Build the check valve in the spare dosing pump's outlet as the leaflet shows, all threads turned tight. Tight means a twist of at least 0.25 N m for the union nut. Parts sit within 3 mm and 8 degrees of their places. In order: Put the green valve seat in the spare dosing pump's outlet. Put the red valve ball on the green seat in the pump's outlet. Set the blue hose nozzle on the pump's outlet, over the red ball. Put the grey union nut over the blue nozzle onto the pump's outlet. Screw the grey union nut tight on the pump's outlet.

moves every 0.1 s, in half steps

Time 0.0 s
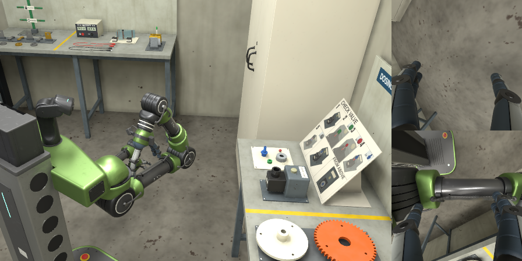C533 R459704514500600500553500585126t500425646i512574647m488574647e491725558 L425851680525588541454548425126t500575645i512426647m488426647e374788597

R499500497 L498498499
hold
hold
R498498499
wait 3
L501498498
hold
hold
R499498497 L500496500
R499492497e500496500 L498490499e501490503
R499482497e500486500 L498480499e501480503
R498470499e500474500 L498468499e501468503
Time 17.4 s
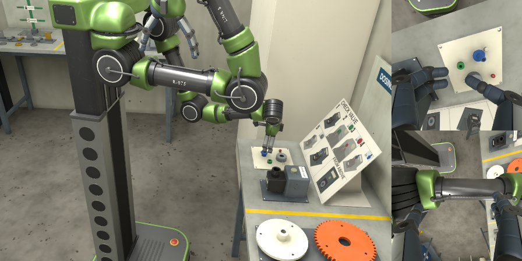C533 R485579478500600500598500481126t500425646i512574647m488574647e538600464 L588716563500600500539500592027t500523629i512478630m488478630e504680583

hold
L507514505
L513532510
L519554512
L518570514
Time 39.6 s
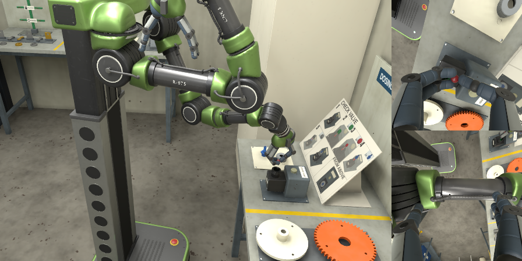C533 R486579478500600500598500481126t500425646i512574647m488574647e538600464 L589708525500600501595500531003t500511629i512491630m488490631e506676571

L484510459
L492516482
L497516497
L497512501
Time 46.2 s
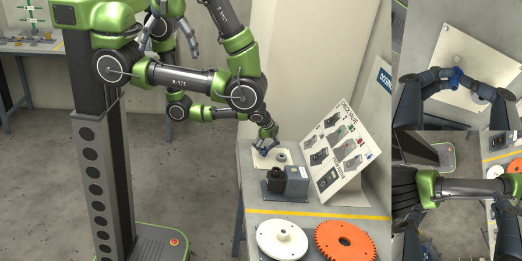C533 R486579478500600500598500481126t500425646i512574647m488574647e538600464 L588732579500600500595500531005t500512629i512489630m488489630e488686595

L497486501t500497499i500502499m500501499
L498470499
L499446493
L499428480
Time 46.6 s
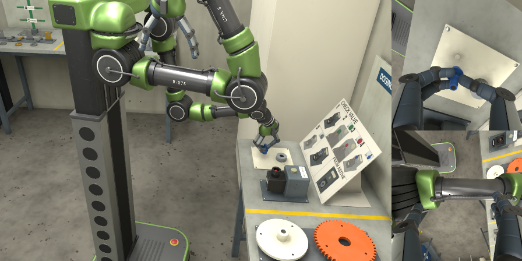C533 R486579478500600500598500481126t500425646i512574647m488574647e538600464 L588727578500600500595500531005t500511629i512489630m488489630e488686595

L499414454
L498410426
L499416398
L499424381
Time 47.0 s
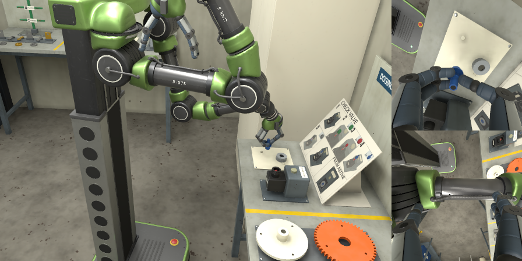C533 R486579478500600500598500481126t500425646i512574647m488574647e538600464 L588714566500600500595500531005t500511629i512489630m488489630e493685591

L497438371500502500500
L497448365
L498458363
L499464361
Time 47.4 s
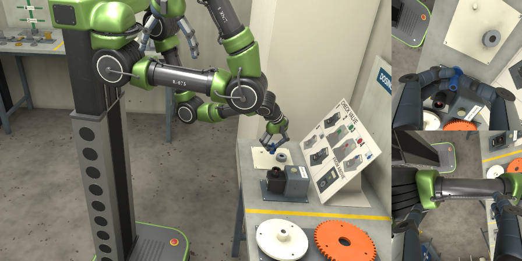C533 R486579478500600500598500481126t500425646i512574647m488574647e538600464 L588706545500600500595500531005t500511629i512489630m488489630e500681582

L498472363500500500500
L498480367
L496492388
L496500414
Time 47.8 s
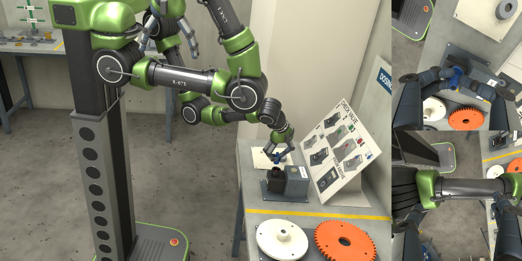C533 R486579478500600500598500481126t500425646i512574647m488574647e538600464 L587703525500600501595500531005t500511629i512489630m488489630e506676571

L495504448
hold
L499500493
hold
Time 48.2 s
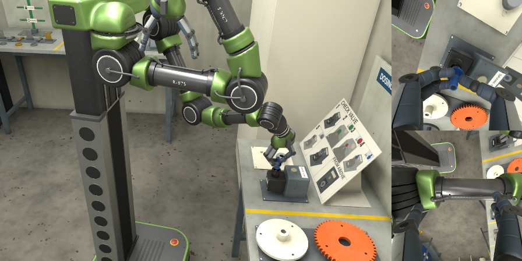C533 R485579478500600500598500481126t500426646i512574647m488574647e538600464 L587704520500600501595500531005t500511629i512489630m488489630e507674567

hold
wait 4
L498498504
Lt500499500m500502499
hold
